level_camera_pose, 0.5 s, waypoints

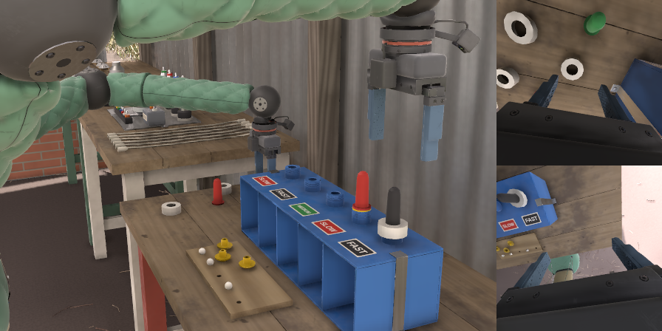R 205 211 795, 0 100 0, 37 0 -93, 110. L 36 513 1585, 0 100 0, 38 0 -93, 72. Base. Camera 611, -1 29 96, 100 2 0
R551553449500600500537500407110 L509628646500600500538500407072 B500500500

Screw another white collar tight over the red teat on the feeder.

L507642650500600500537500407072
